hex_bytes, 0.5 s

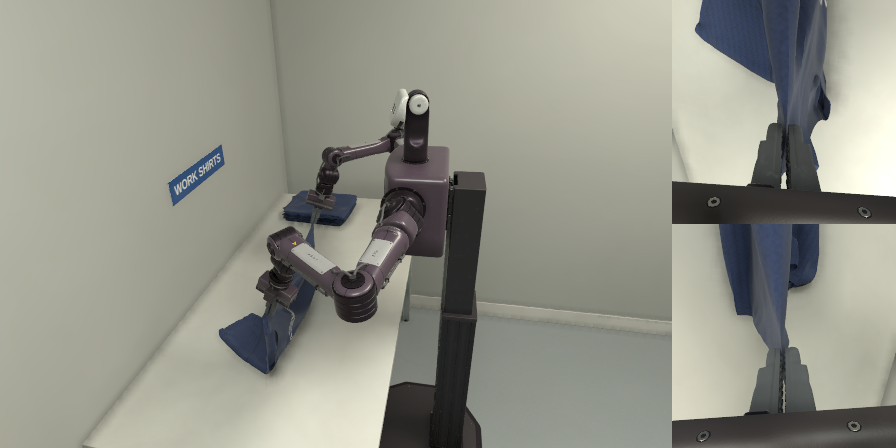R -127 889 1723, -34 94 1, -94 -34 3, 2. L -231 873 1111, -32 93 16, 84 36 -42, 4. Base. Camera 1909, -2 47 88, 100 4 0

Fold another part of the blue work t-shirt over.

8A15566377BA819773FFF8A7A9D7577D57FC806FFA800800800
